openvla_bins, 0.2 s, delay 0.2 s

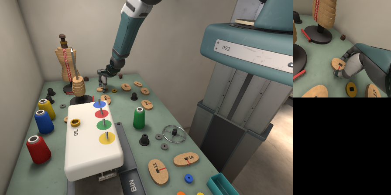R -272 -57 902, -25 87 43, -54 -49 68, 24, tips 15 19 124, 15 72 125, 6 44 67. Base. Camera 478, 7 -84 -54

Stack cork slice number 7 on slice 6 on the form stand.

127 128 128 152 108 93 26 128 128 128 128 128 128 128 128 128 128 128 128
